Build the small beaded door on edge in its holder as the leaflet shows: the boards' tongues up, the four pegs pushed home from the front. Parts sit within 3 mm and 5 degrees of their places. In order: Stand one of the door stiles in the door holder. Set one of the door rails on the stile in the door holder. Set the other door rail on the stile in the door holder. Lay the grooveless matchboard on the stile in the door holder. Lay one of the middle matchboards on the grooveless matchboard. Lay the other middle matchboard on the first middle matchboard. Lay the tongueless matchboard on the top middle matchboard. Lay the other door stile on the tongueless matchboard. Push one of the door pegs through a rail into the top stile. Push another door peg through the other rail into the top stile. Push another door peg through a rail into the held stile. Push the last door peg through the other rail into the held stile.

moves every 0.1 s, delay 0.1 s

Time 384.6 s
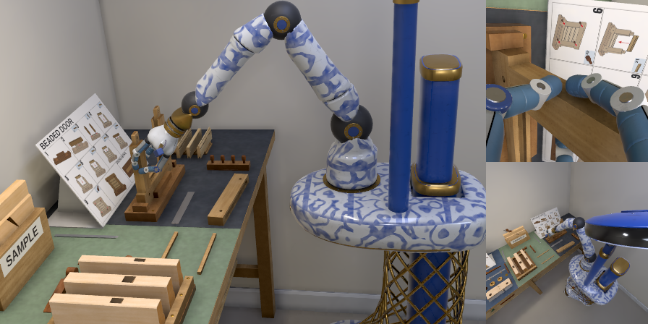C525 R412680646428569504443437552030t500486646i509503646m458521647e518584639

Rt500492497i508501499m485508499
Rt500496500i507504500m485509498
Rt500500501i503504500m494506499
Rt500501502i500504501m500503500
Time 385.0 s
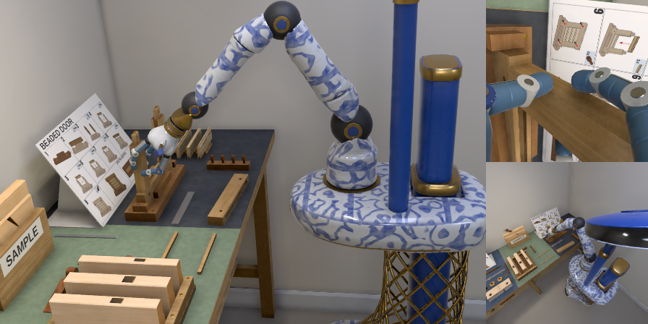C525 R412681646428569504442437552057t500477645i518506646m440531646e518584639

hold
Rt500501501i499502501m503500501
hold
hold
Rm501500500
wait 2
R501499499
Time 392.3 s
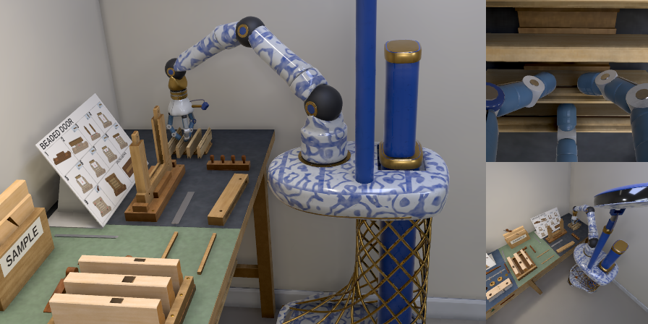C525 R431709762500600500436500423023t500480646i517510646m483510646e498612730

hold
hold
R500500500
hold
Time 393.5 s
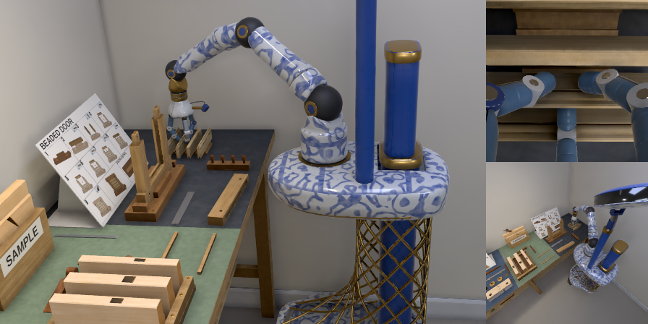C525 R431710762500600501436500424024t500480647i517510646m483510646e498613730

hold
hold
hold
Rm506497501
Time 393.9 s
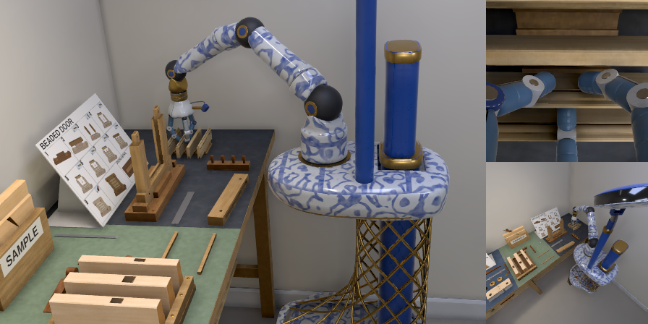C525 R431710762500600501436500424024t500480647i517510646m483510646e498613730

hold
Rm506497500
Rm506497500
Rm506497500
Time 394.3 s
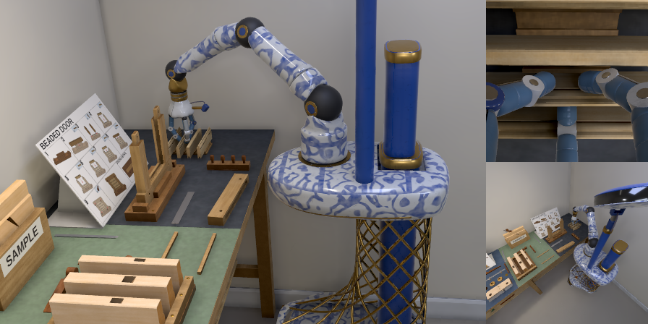C525 R431710762500600501436500424021t500480647i518509646m487508648e498613730

Rm506497500
Rm508496499
Rm508495498
Ri499501500
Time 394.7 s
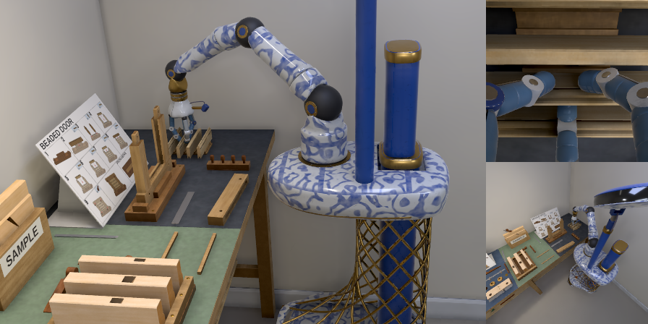C525 R431710762499600501436500424021t500479647i518509647m488507650e498613730

hold
hold
R501497500
R501491500
R502479499
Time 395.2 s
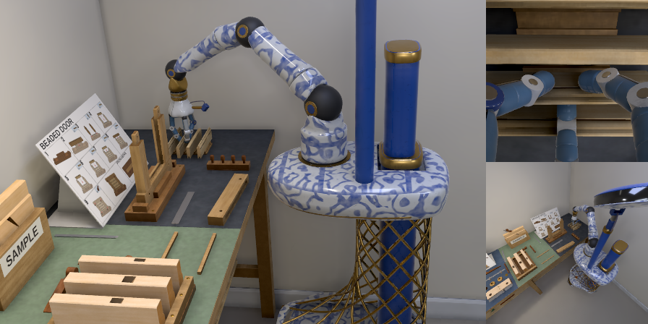C525 R432709762499600501435500424021t500479647i518510647m488506651e498612730

R504468498
R509458493
R513453487499500500500
R515452478499501500500
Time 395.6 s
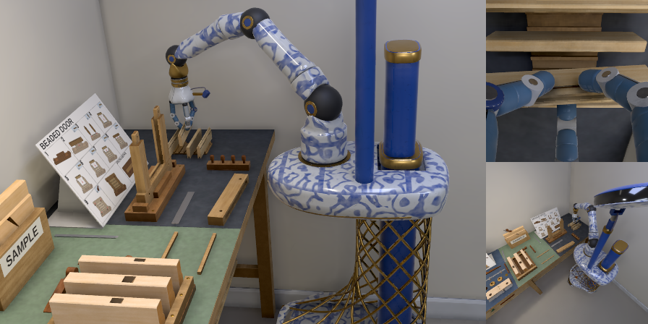C525 R434694760499600501435500424021t500479647i519509647m488506651e502605727

R516454471
R512457463
R508460458
R505463454499501499500
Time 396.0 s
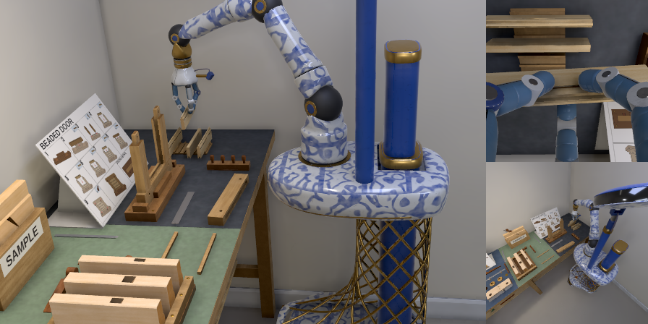C525 R440673743499600501435500424021t500479647i519509647m488506651e513588713

R502465452
R498467450498500500500
R495469449498500500500
R493472448
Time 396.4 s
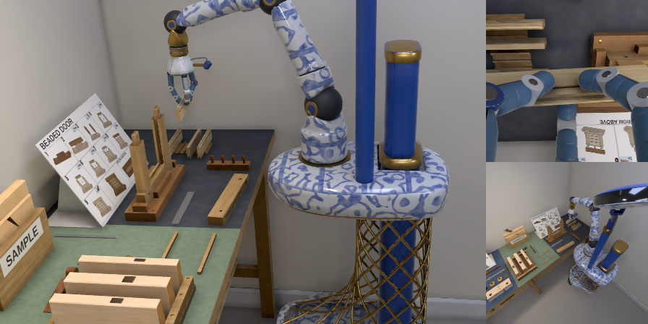C525 R439660725498600500434498425021t500479647i519509647m488506651e517583704

R491474447e499496486
R489476448499501500500
R486478449
R481481449
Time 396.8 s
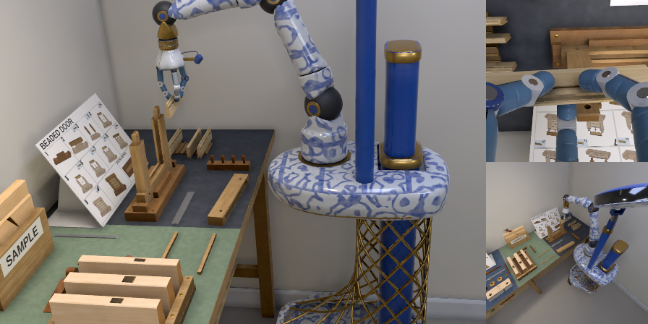C525 R435649702498600499433498426021t500479647i519509647m488506651e517580697

R477484450
R472490457499501500500
R469496464
R473501477
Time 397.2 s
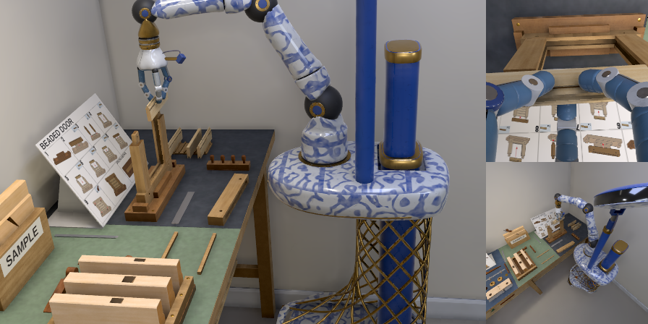C525 R423643682498600498432498426021t500479647i519509647m488506651e506584693

R480503488499500501500
R490502496
hold
R500500500
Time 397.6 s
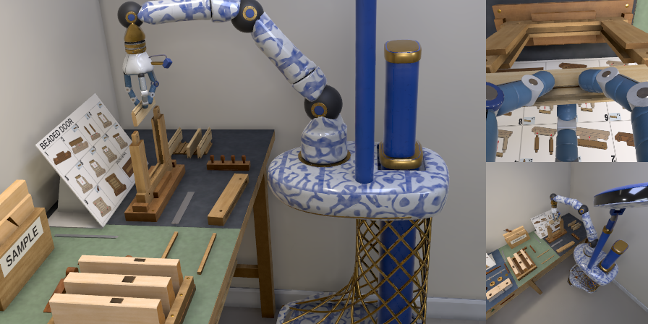C525 R416644677498600497432497426021t500479647i519509647m488506651e497590691

hold
R500500500
R501501500499500501500
R501503500499500502500
R502505500499500503500
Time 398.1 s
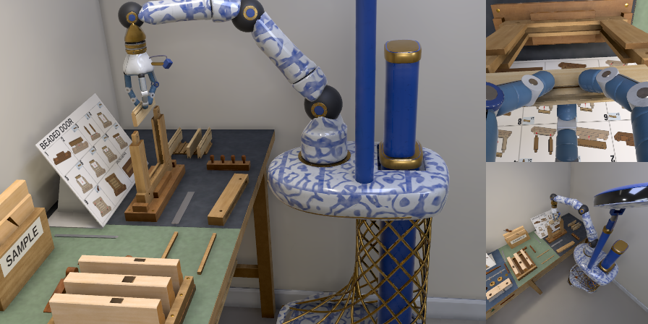C525 R416644677497600497432495426021t500479647i519509647m488506651e498590691

R502507499498499503500
R502508499
R501509500
R502511500
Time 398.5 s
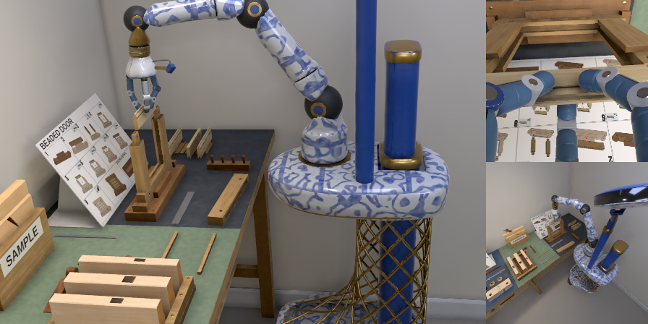C525 R416647677494600495433492426021t500479647i519509647m488506651e500588692

R502511500
R502510500
R501508500
R500506500
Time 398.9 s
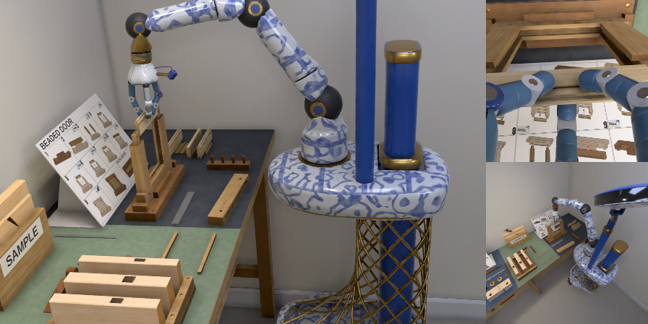C525 R417653676494600495433492426021t500479647i519509647m488506651e501588692

R498505500
R496506501
R496506501
R499505500
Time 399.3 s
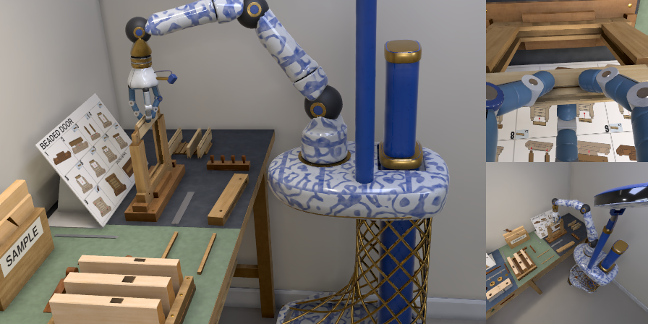C525 R416655677494600495433492426021t500479647i519509647m488506651e500588693

R502504500
R502503500
hold
hold
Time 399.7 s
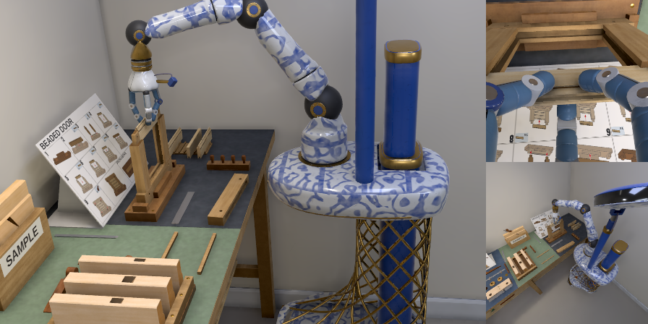C525 R416657677494600495433492426021t500479647i519509647m488506651e500589693

R500499500
R500500500
R500505500
R500512500
R500522500
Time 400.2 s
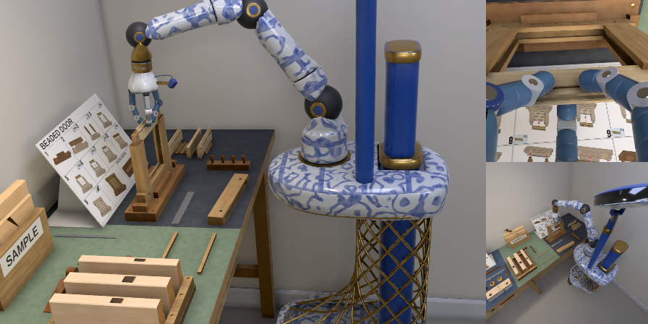C525 R416659677494600495433492426021t500479647i519509647m488506651e500589693

R500530500
R500535500
R500537500
R500537500e492508507
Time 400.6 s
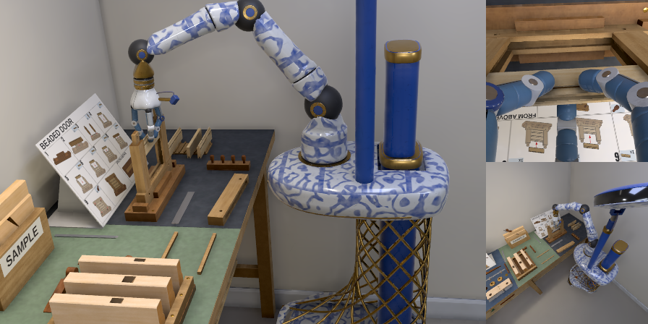C525 R416672677494600495433492426021t500479647i519509647m488506651e498590694

R500536500500500501500
R500533500
R500530499
R500524500
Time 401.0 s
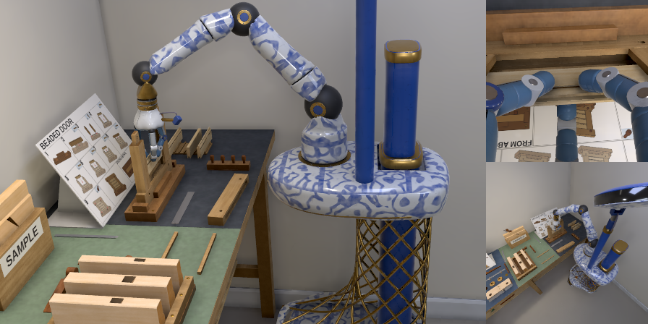C525 R416690676494600495433492426021t500479647i519509647m488506651e492595696

R500516500
R501510500
R500504500
R500501500
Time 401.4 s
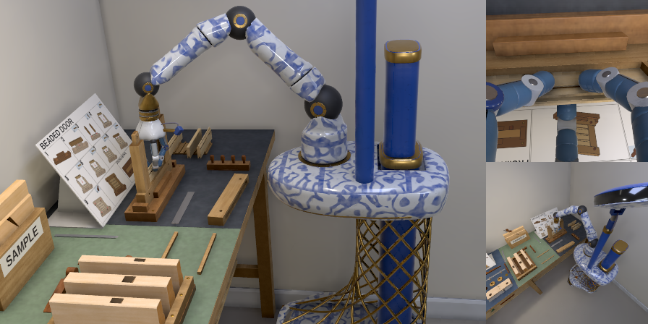C525 R416695677493600495433492426021t500479647i519509647m488506651e491597696

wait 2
Rm505497498
Rt500501500i499500500m502499499
Rt500499500i501500500m499500500
Rt500498500i501501500m499501500
Rt500497500i502502500m499501500
Rt500497500i503502500m498501499
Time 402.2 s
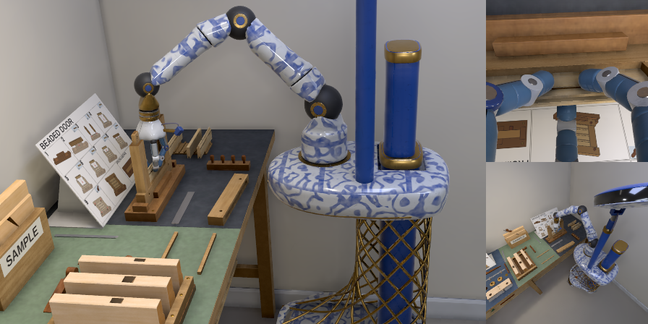C525 R416695676493600495433492426023t500478647i520509647m487507651e491597696

Rt500494500i505503500m495503499
Ri505504500m493504498
Rt500497500i502503500m491505497
Rt500501500i499501500m494504498
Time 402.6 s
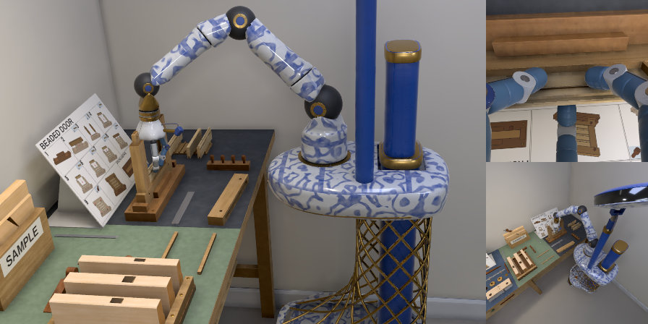C525 R416695677493600495433492426036t500472647i525513647m481511648e491597696

Rt500503500i497499500
Rt500503500m499500499
R500499500m501500499
R500495500
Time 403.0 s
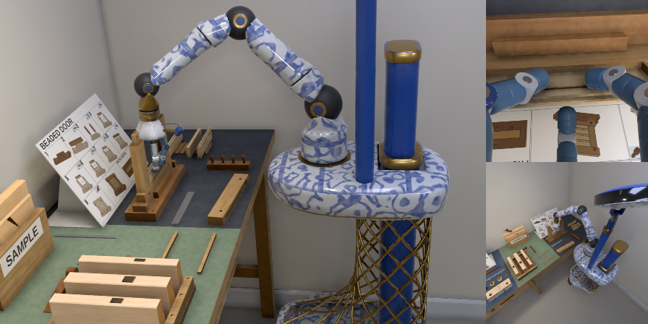C525 R416695676493600495433492426035t500475647i522513647m478513647e491597696

R502490500
R508484500
R517481501
R531483505500500499500
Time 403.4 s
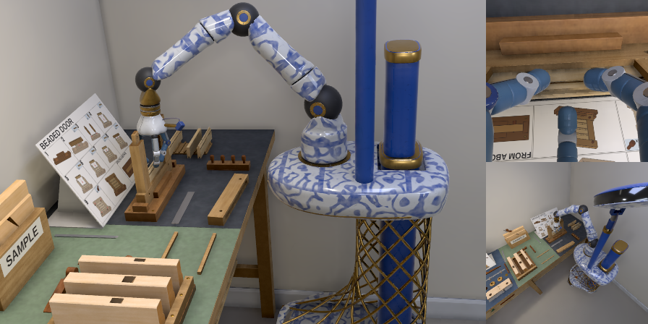C525 R418690676493600495433492426034t500475647i522512647m479513647e493594696

R543487511
R547491521501499499500
R545494531501499498500
R538498541
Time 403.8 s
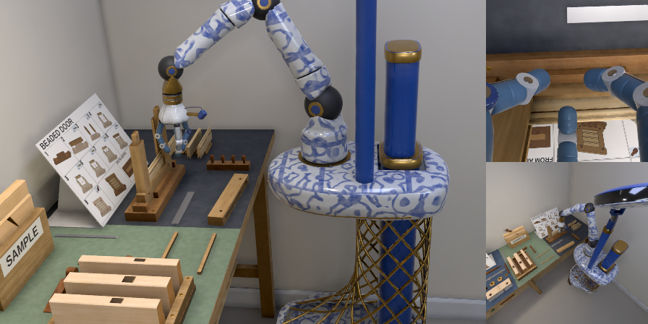C525 R437685683493600496434493425034t500475647i522512647m479513647e509584696

R531500548
R524502553501499498500
R516504555
R508505557501500498500
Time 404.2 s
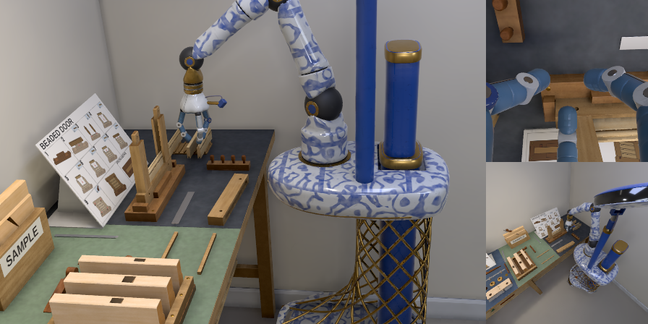C525 R450685704495600497434494425034t500475647i522512647m479513647e520579698

R502506558
R496508558501500499500
R490509557502499499500
R483509556e484523533
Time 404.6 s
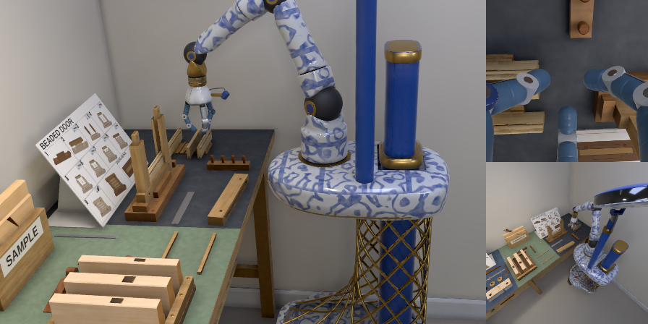C525 R450688732498600497435496424034t500475647i522512647m479513647e518585711

R476510553502500499500
R469511548
R462512542
R457511533502499500500
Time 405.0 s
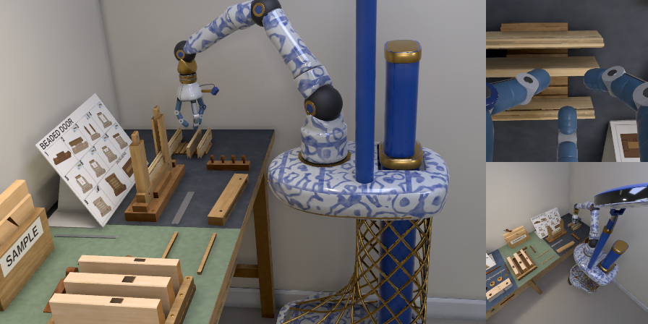C525 R438693754499600498435498424034t500475647i522512647m479513647e507599725

R456511526
R464508515502500500500
R475506508
R487503502
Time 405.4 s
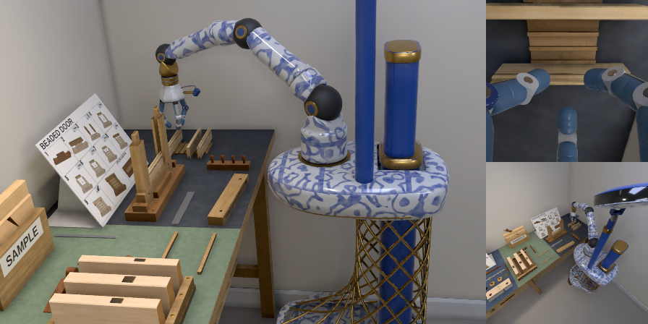C525 R424696763501600499435500424034t500475647i522512647m479513647e494615729

hold
R499499499
hold
hold
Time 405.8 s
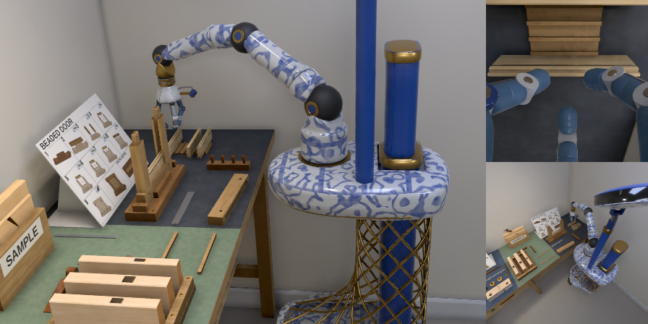C525 R422697763500600500435500424034t500475647i522512647m479513647e493616728

hold
hold
R499499500
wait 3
R500504500t500505500i495498500m504497500
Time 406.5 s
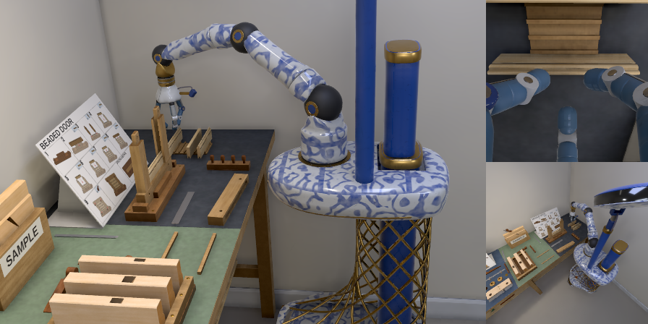C525 R422696763500600500435500424034t500475647i522512647m479513647e493616728

R500509500
R500515501t500503499i496498499m503498499
R501518502t500509496i490494495m510494495
R501519501t500501500i499499500m501499500
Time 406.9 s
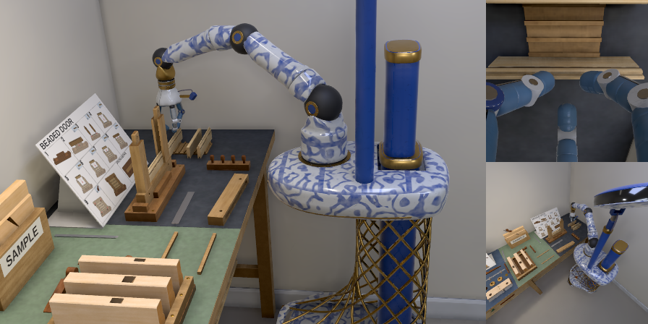C525 R422700763500600500435500424025t500479647i518511647m482510646e493617729

R500516501
R500514500
R501512500i502501501m498501501
R501509500
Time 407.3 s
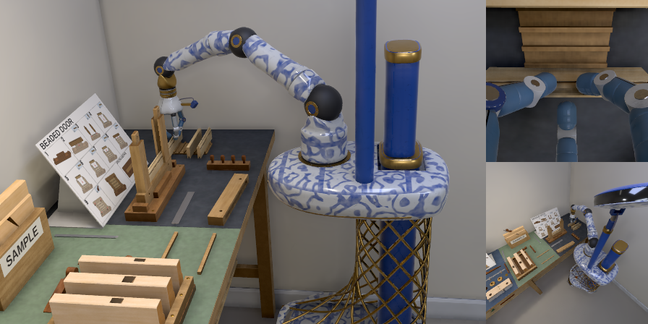C525 R422708763500600500435500424022t500481647i516509646m484509646e492621730

R500505500
hold
R500500500
R500500500
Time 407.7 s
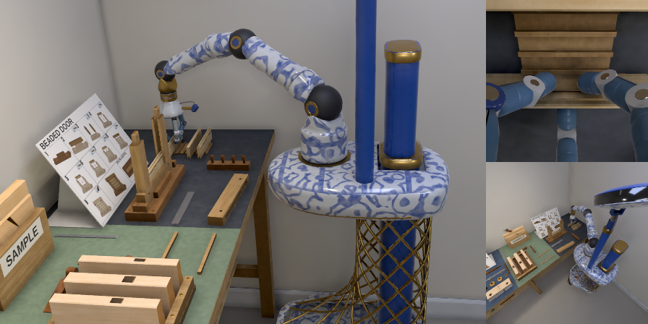C525 R422711763500600500435500424023t500481647i517510647m483510646e492621730

hold
Rm506497501
hold
Rm506497501
Rm506496500
Rm506496500
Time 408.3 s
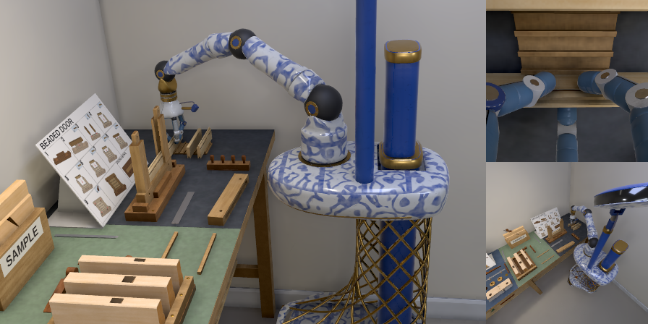C525 R422710763500600500435500424021t500480647i517509647m487508649e492621730

Rm508496499
Rm508496498
hold
Rm508496497
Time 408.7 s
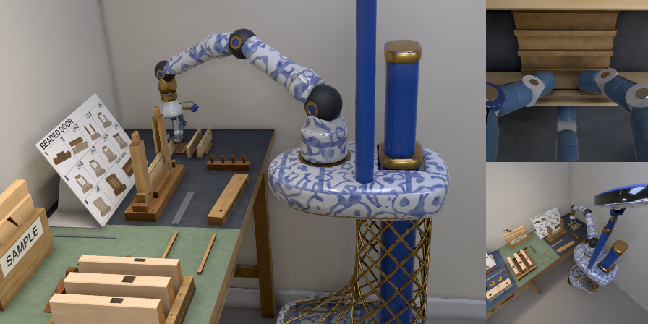C525 R422710763500600500435500424020t500480647i518509647m488507650e492621730

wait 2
R501497500
R501491500
R501479500
R502467500
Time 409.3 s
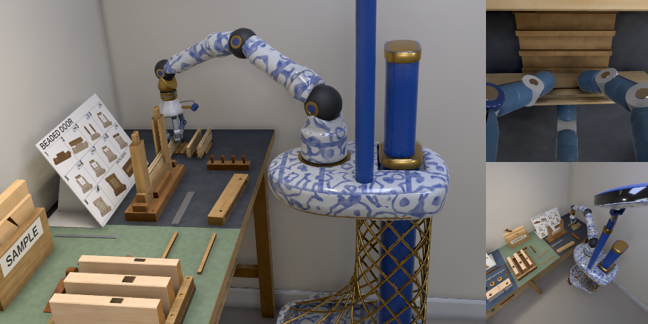C525 R422708763500600500435500424021t500479647i518509647m488507651e492619730

R505456498
R509448495
R512445490499501500500
R514445486
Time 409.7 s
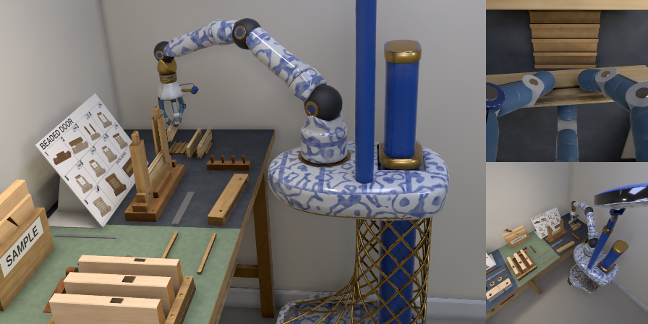C525 R425687762499600500435500424021t500480647i519509647m488507651e498607726

R514448481
R513448476499500499500
R512451469
R510455464
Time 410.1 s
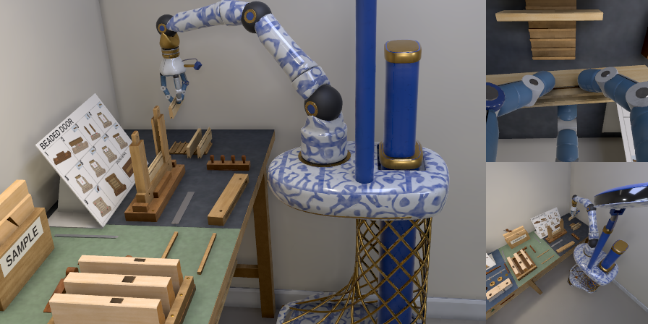C525 R431664752499600500434499425021t500480647i519509647m488507651e506595718

R508460459499501500500
R507464454e514482480
R505470450
R502475448498500499500
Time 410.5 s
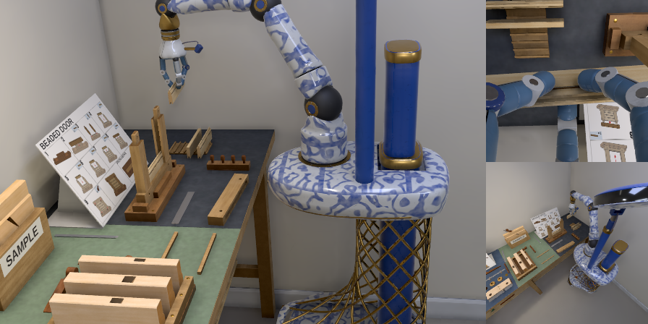C525 R434649736499600499434498425021t500480647i519509647m488507651e511588710

R499479444
R497484443499501499500
R495489443499501500500
R492494443
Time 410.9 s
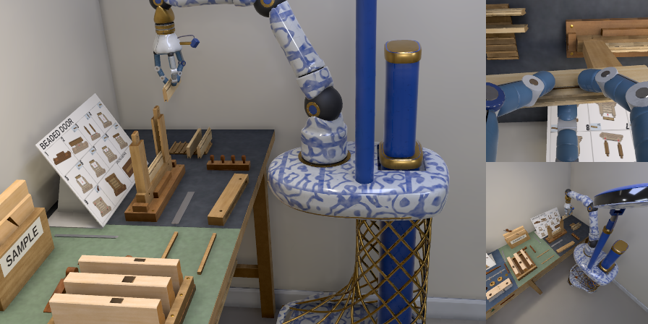C525 R433639709499600498433498426021t500480647i519509647m488507651e513582698

R487499444
R482504447
R476509453499501500500
R473512463
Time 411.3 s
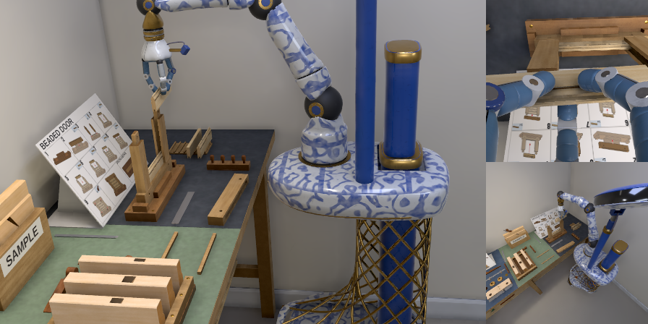C525 R425640685499600497433498426021t500480647i519509647m488507651e505586692

R477512477
R483510488
R491505495499500501500
hold
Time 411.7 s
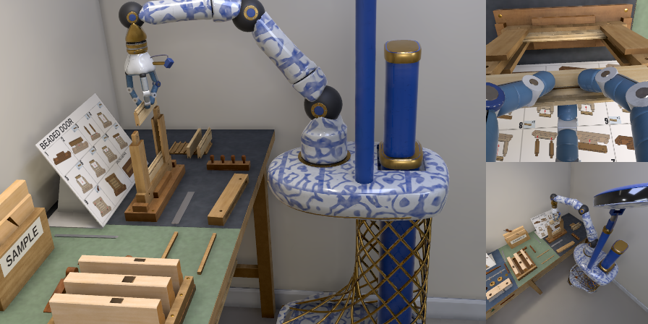C525 R416645676499600497432497427021t500480647i519509647m488507651e496591690

hold
hold
hold
hold
R501502500500500501500
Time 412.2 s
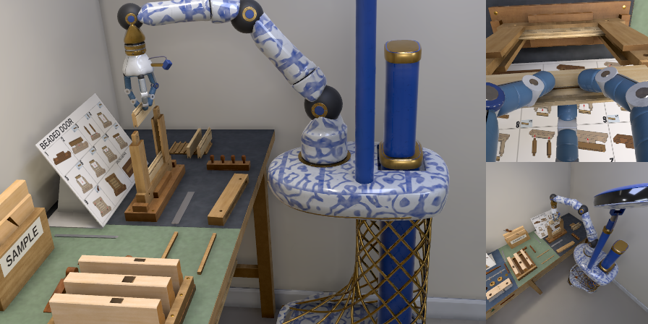C525 R416645676499600496432496427021t500480647i519509647m488507651e496591690

R501504500500501502500
R501507501
R501509501499500501500
R502512500499500501500
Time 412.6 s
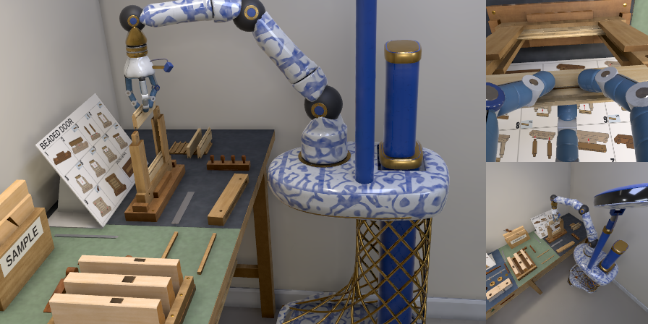C525 R416647676497600496432495427021t500480647i519509647m488507651e498590691

R502513500
R502511500
R501508500
R500507500
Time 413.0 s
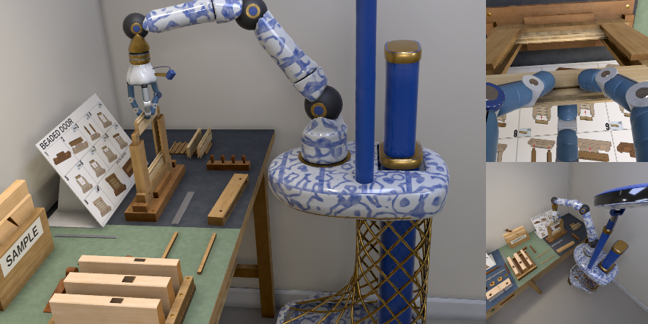C525 R417652676496600495432494427021t500480647i519509647m488507651e499589692

R498506500
R497506500
R497506501
R499505501
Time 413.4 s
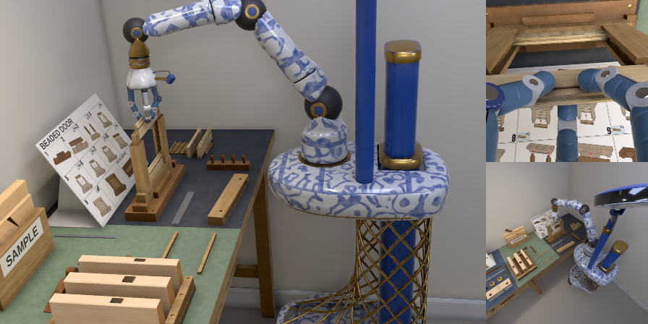C525 R416655676496600495432494427020t500480647i519508647m489507651e498590692

R501504500
R501502500
hold
R500500500
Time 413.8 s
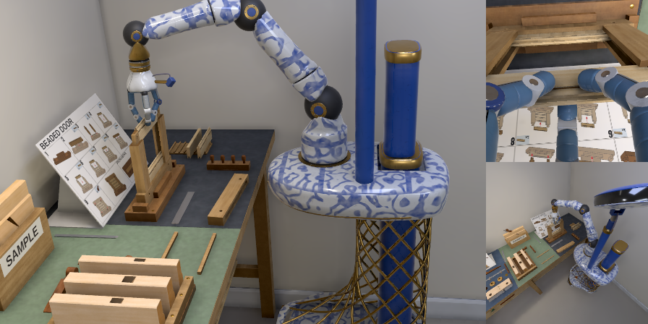C525 R416657676496600495432494427020t500480647i519509647m489507651e498590692

hold
hold
hold
R500505500
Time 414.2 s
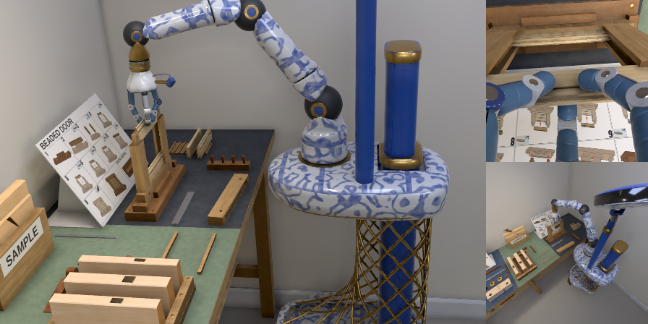C525 R416657676496600495432494427020t500480647i519509647m489507651e498590692

R500512500
R500521500
R500528500
R501532500500500501500e496504506
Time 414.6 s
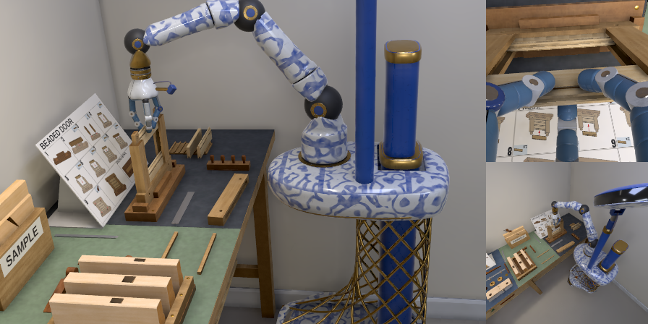C525 R416664676496600496432494427020t500480647i519508647m489507651e498590692

R501534500
R500532500
R500528499500500501500
R500521500
